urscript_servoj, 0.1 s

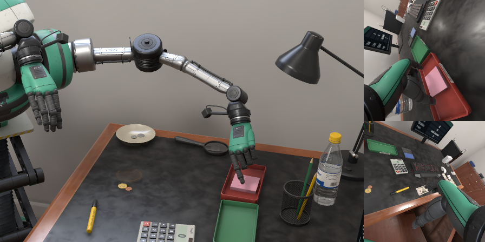R joints 130 19 -77 107 -101 102 -95, 469 46 274, 0 0 -100, 100 0 0, 96, tips 15 -12 123, 21 106 124, 4 106 125, -13 107 122, -28 104 102. L joints -55 117 50 49 147 -50 -91, 657 565 53, 28 25 -93, -67 74 0, 64, tips 14 6 124, 15 -101 125, 6 -44 70, -10 -41 60, -22 -40 54. Torso joints 119. Camera 1802 -448 986, -73 50 -46, 55 84 4
servoj([2.2739, 0.3282, -1.3366, 1.8594, -1.7565, 1.7801, -1.6580]) # right
rq_move(0) # right
set_thumb([0.015, -0.012, 0.123]) # right
set_index([0.021, 0.106, 0.124]) # right
set_middle([0.004, 0.106, 0.125]) # right
set_ring([-0.013, 0.107, 0.122]) # right
set_little([-0.028, 0.104, 0.102]) # right
servoj([-0.9533, 2.0413, 0.8806, 0.8530, 2.5729, -0.8651, -1.5939]) # left
rq_move(86) # left
set_thumb([0.014, 0.006, 0.124]) # left
set_index([0.015, -0.101, 0.125]) # left
set_middle([0.006, -0.044, 0.070]) # left
set_ring([-0.010, -0.041, 0.060]) # left
set_little([-0.022, -0.040, 0.054]) # left
set_torso([0.119])

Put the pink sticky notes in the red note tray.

servoj([2.2738, 0.3274, -1.3371, 1.8600, -1.7568, 1.7803, -1.6568]) # right
servoj([-0.7058, 1.9170, 0.7918, 1.0880, 2.3736, -0.8748, -1.4179]) # left
rq_move(90) # left
set_thumb([0.015, 0.005, 0.125]) # left
set_index([0.015, -0.100, 0.125]) # left
set_middle([0.006, -0.044, 0.074]) # left
set_ring([-0.010, -0.041, 0.065]) # left
set_little([-0.022, -0.039, 0.058]) # left
